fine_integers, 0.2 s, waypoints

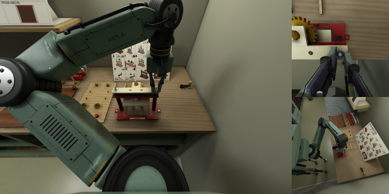R 545 -45 188, -1 0 -100, 1 -100 0, 15. Base. Head 0 48. Camera 235 0 475, 67 0 -74, 0 -100 0
54506,-4489,18777,31401,107,-119,1468,0,0,0,-8,8393

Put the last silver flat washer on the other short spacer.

54489,-4500,18782,31405,101,-125,603,-6,3,-1,3,8389
